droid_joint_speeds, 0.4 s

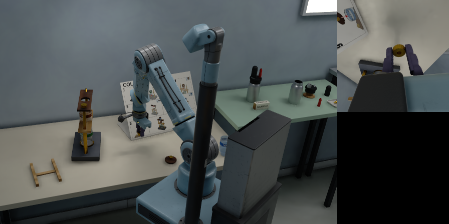R joints 4 43 -20 111 18 35 53, 514 -154 106, 0 -1 -100, -97 25 0, 25. Torso joints 501. Base. Camera -628 1089 1159, 54 -69 -49, -76 -64 6

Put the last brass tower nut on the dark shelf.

[0.00, 0.00, -0.01, 0.00, 0.01, 0.00, -0.02, 1.00, 0.088, 0.000, 0.000, 0.000]
